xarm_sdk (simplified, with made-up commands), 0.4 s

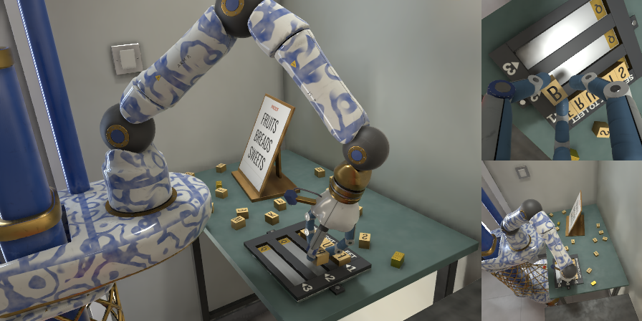R 343 -274 62, -13 35 -93, 88 46 5, 29, tips 0 -25 147, 17 10 144, -21 13 146. Base. Camera -68 -804 523, 40 84 -36, 89 -46 -8
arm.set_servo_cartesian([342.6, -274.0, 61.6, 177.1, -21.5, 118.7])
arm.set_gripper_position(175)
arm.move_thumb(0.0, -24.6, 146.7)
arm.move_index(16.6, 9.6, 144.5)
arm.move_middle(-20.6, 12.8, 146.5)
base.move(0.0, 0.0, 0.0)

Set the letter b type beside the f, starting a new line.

arm.set_servo_cartesian([344.9, -273.2, 41.6, 177.0, -21.4, 117.6])
arm.set_gripper_position(85)
arm.move_thumb(0.0, -19.4, 144.6)
arm.move_index(16.2, 9.5, 144.4)
arm.move_middle(-16.9, 6.7, 144.4)
